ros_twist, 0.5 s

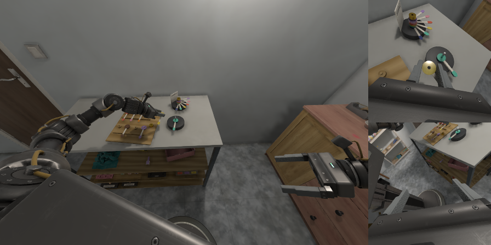R 381 -202 247, -6 83 -56, 97 -9 -24, 110. L 624 376 110, 65 -38 -66, -50 -87 0, 34. Camera 126 29 629, 65 25 -72, 36 -93 0

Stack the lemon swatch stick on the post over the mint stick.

right_twist: {linear: {x: 0.000, y: 0.000, z: 0.000}, angular: {x: 0.00, y: 0.00, z: 0.00}}
right_gripper: {position: 0.110}
left_twist: {linear: {x: 0.062, y: -0.129, z: -0.021}, angular: {x: 0.00, y: 0.00, z: 0.01}}
left_gripper: {position: 0.031}
